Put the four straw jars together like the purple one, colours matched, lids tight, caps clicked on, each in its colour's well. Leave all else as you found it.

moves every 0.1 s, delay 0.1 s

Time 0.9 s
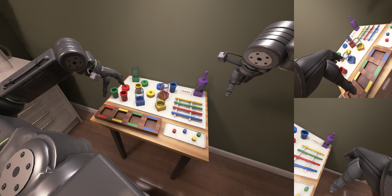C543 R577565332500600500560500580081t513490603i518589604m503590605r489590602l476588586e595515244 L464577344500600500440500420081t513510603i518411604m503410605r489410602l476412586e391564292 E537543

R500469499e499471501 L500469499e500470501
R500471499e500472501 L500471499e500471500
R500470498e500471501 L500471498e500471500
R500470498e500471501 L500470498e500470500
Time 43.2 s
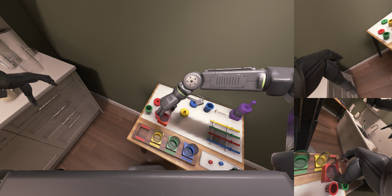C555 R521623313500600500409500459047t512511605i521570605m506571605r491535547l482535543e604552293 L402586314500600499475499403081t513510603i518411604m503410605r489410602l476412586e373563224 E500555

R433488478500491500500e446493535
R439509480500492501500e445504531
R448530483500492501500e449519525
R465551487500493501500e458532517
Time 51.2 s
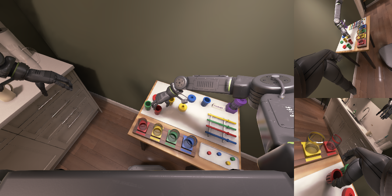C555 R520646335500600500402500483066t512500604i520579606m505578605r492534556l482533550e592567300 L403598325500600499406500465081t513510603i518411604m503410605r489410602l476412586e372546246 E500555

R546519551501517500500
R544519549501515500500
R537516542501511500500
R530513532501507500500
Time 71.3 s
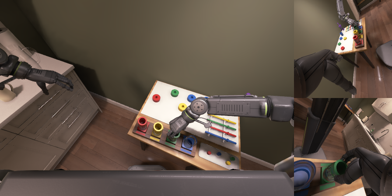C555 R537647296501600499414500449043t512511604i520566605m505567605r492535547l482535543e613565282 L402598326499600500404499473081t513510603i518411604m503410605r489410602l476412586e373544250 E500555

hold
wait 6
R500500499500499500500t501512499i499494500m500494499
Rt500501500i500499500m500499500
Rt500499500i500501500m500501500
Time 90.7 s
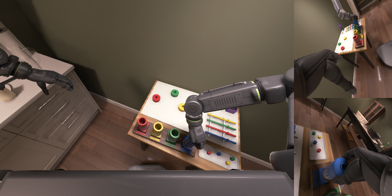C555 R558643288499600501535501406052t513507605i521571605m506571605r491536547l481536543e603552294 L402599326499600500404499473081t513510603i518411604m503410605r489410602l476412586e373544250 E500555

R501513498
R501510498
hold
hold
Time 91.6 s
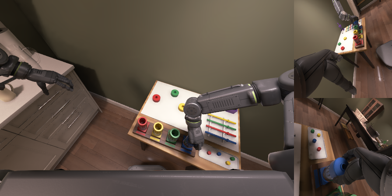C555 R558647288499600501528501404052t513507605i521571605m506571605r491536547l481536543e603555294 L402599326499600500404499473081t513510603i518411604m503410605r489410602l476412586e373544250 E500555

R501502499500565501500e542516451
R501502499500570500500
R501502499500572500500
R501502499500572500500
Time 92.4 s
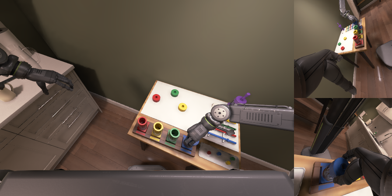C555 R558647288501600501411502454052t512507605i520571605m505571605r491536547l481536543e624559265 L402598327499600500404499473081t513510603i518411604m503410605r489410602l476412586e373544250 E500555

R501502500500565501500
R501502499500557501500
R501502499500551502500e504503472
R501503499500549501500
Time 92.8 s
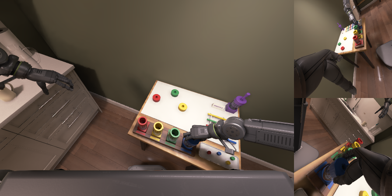C555 R558647288503600501403503523051t512507605i520571605m505572605r491536547l481536543e629558251 L402598327499600500404499473081t513510603i518411604m503410605r489410602l476412586e373544251 E500555

R502503498501549501500
R501502499501547501500
R501502500502536501500
hold
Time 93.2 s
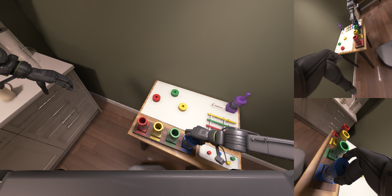C555 R558647287502600499426502567051t510507605i520571605m505572605r491536547l481536543e629559245 L402598327499600500404499473081t513510603i518411604m503410605r489410602l476412586e373543251 E500555

hold
Rt506538490
R501502500500502500500
hold
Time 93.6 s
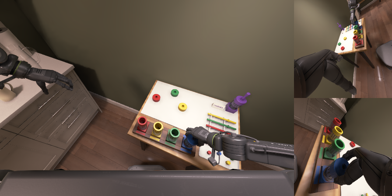C555 R558647288501600500439501580051t511507605i521571605m505572605r491536547l481536543e629560246 L402598327499600500404499473081t513510603i518411604m503410605r489410602l476412586e373543251 E500555

hold
hold
R501502499500500500500t503530494i498485498m500485497
R501502499500499500500t501510500i499495500m500495500
R501502499500498500500t500499500i500501500m500501500
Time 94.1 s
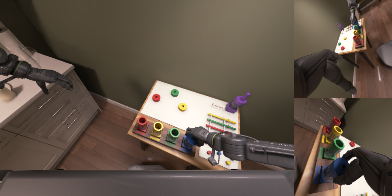C555 R558647288501600500440501580052t512506605i520571605m505571605r491536547l481536543e629560245 L402598327499600500404499473081t513510603i518411604m503410605r489410602l476412586e373543251 E500555

R501502499500498500500t500499500
R501502499500496500500t500499500i500502500m500502500
R501501499500492500500t500499500i500502500m500502500
R502500498500481500500t500495499i500506500m500506500r500499501l500499501
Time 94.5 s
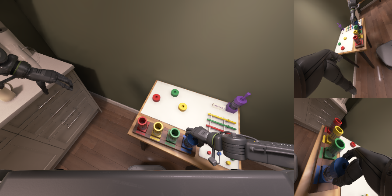C555 R558647288501600500438501578057t512504605i520573605m505573605r491536547l481536543e629560245 L402598327499600500404499473081t513510603i518411604m503410605r489410602l476412586e373543250 E500555

R502500498500470500500t500493500i500508500m500508500l501498504
R501500499500461500500t500496500i500505500m500505500r500498505l500499503
R500499500500457500500t500499500i500501500m500501500r500499504l501499504
R499498501501455501500t500502500l500500503
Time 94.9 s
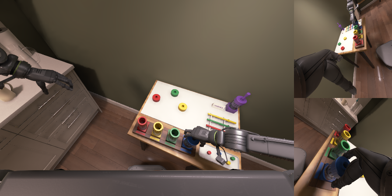C555 R559648287502600499417502556070t512498604i520580605m505580605r491534550l482534546e629559245 L402598327499600500404499473081t513510603i518411604m503410605r489410602l476412586e373544251 E500555

R499498501501454501500r500500502
R499498500500449501500
R498498499500441502500r500500502l500500501
R498498499499433502500e487508545
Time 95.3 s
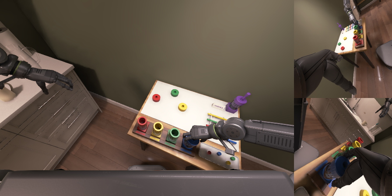C555 R559648288503600501401503516067t512499604i520579605m505579605r491534552l481534548e628559250 L402598327499600500404499473081t513510603i518411604m503410605r489410602l476412586e373544250 E500555

R498498499499428502500r500500502
R498498499499426501500e477508557
R499498499499425501500r500500502
R500498499499425500500e469506557
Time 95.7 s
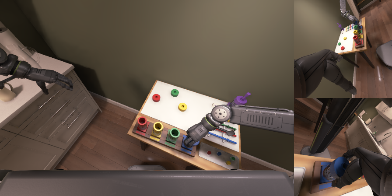C555 R558647288501600502416502446067t512499604i520579605m505579605r491534554l481534549e624562264 L402598327499600500404499473081t513510603i518411604m503410605r489410602l476412586e373544250 E500555

R500499499500425500500
R500499499500425499500e461495557
R500500499500425499500e454484560
R501500499500437498500e456478553
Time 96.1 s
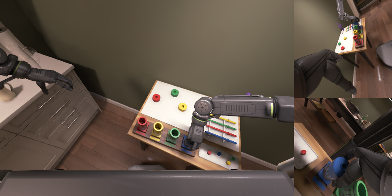C555 R558647288498600502489501401067t512500604i520579605m505579605r491534556l481534549e614563280 L402598326499600500404499473081t513510603i518411604m503410605r489410602l476412586e373544250 E500555

R503499500500458498500
R503499500
hold
hold
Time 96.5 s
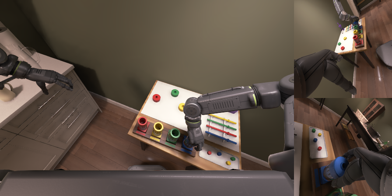C555 R558647288499600501534501406067t512500604i520579605m505579605r491534556l481534549e604558293 L402598326499600500404499473081t513510603i518411604m503410605r489410602l476412586e373544250 E500555

hold
hold
R500500499t500506500i499496500m500495500l501499501
R500500499500501500500
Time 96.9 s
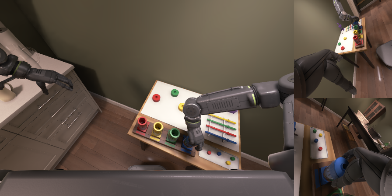C555 R558647288499600501535501406067t512500604i520579605m505579605r491534556l481534549e603558294 L402598326499600500404499473081t513510603i518411604m503410605r489410602l476412586e373544250 E500555

R500500499500502500500i500496500m500495500
Rt500505500i500496500m500495500
R501500499500503500500i500496500m500495500
R501500499500507501500t500501500i500496500m501500500
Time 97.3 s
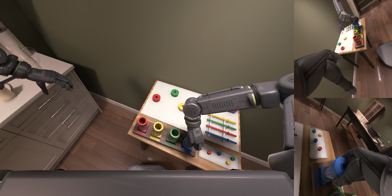C555 R558647288499600501534501406057t513505604i520574605m505574605r491534556l482533550e603558293 L402598326499600500404499473081t513510603i518411604m503410605r489410602l476412586e373544250 E500555

R501500499500525501500t501514499i500495500m500494499r500500499
R501500498500546500500t502529496i499488500m500487498r500500497l500500498
R501501498500562500500t504540490i498482498m499481495l501500498
R501501498500571500500t503538491m499481496
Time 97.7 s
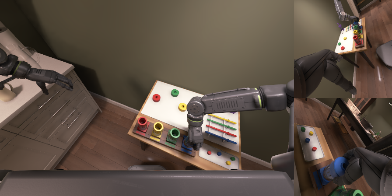C555 R558647288499600501514501401053t512507604i520573605m505573605r491534555l482533549e607558290 L402598326499600500404499473081t513510603i518411604m503410605r489410602l476412586e373544250 E500555

R502501499500574500500t504539489i498480497m499479495r500500498l501500498
R501501499500575501500t503536491i498482498m500481496r500500498
R501501499500575501500t503530494i499486499m500485497r500500498l500500498
R501501499500575501500t502522497i499490500m500489499r500500498l500500498
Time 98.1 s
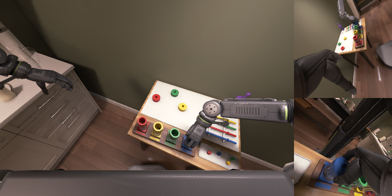C555 R558647288500600502434501425052t512507605i520572605m505572605r491534552l483533547e619560275 L402598326499600500404499473081t513510603i518411604m503410605r489410602l476412586e373544250 E500555

R501501499500575500500t501517498i499493500m500492499r500500498
R501502499500574500500t501513499i499495500m500494500r500500498l500501498
R500501499501567501500t501509500i500496500m501495500r500501498
R500501498501558501500i500494500m500493500e508501461
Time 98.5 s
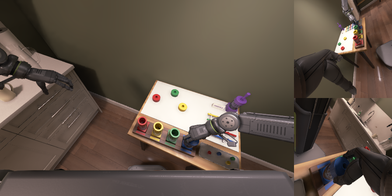C555 R559648288503600501400503496054t512507604i520573605m505573605r492534550l482534544e627559257 L402598327499600500404499473081t513510603i518411604m503410605r489410602l476412586e373544250 E500555

R500501498501550502500t501516499i499491500m500490499l500501499
R500501498501547501500t502528495i499485499m500485497r500501499l500501500
R500501498501547501500t504539489i498480497m500480495
R500501499501548501500m500479495r500501499
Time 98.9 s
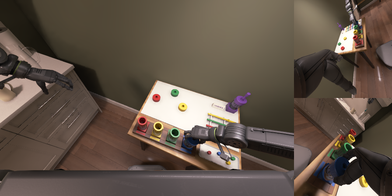C555 R559648288503600500410502544053t512507605i520573605m505573605r492535548l482535543e629559247 L402598327499600500404499473081t513510603i518411604m503410605r489410602l476412586e373543251 E500555

R500500500502540501500t505537490r500501499l500500499
R500500500502526501500t505532493i498483499m500482497
Rt504524496i498487499m500486498
Rt502518498i499491500m500490499
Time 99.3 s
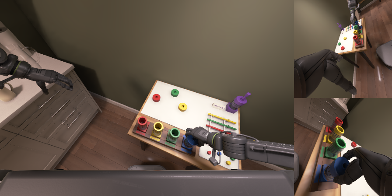C555 R558648288502600499439501579052t512508605i520573605m505573605r492536547l482535543e629560245 L402598327499600500404499473081t513510603i518411604m503410605r489410602l476412586e373544250 E500555

Rt502513499i499493500m500492499
Rt501509499i499494500m500494499
Rt501507500i499496500m500495500
Rt500504500i500498500m500498500
Rt500501500i501500500m500500501
R500500499500498500500t501500500i500501500m500501500
R500500499500496500500t500499500i500502500m500502500
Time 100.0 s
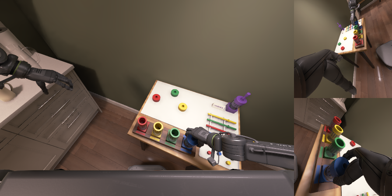C555 R558648288502600500440501580055t513506604i520573605m505574605r492536547l481535543e629561245 L402598327499600500404499473081t513510603i518411604m503410605r489410602l476412586e373544250 E500555

R500500499500487500500t500498500i500502500m500502499
R501500499500475500500t500497500i500503500m500503500
R501500499500464500500t500493500i500506500m500506500r500499503l500500501
R500499500500458501500t500495500i500504500m500503500l501498504
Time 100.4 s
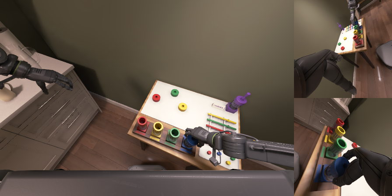C555 R558648288502600500435502576059t513504604i520575605m505576605r492536547l481535543e629560245 L402598327499600500404499473081t513510603i518411604m503410605r489410602l476412586e373544250 E500555

R500498501501456501500i499501500m500501500r500497504l500499503
R500498502501456501500r500499505l501498503
R499498501501454501500l500499504
R498498500500445502500t500501500
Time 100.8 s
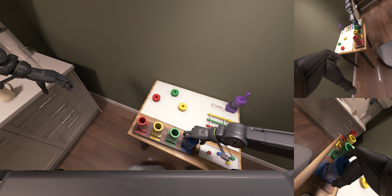C555 R559648288503600500407503536067t513499604i520579605m505579605r492533552l482533546e629559247 L402598327499600500404499473081t513510603i518411604m503410605r489410602l476412586e373544250 E500555

R498497499500436502500r500500502l500500502
R498497499499429502500l500500501e485509548
R498497499499426502500
R499497499499425501500
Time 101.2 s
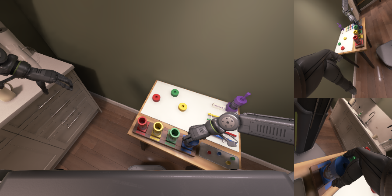C555 R558648288502600502403502475066t513500604i520579605m505579605r492534555l482532549e626562257 L402598327499600500404499473081t513510603i518411604m503410605r489410602l476412586e373544250 E500555

R499498499499424500500
R500498498500424500500e468506556
R500499499500424500500e462494561
R500499499500425499500e456481564
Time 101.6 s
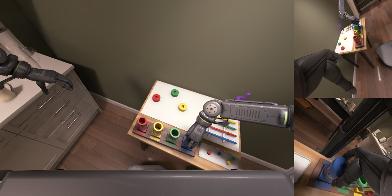C555 R558647288499600502451501413066t513500604i520579605m505579605r492534555l482532550e619565273 L402598326499600500404499473081t513510603i518411604m503410605r489410602l476412586e373544250 E500555

R501499500500428498500e452477561
R502499500500447498500e461479545
R503499499500468498500
hold
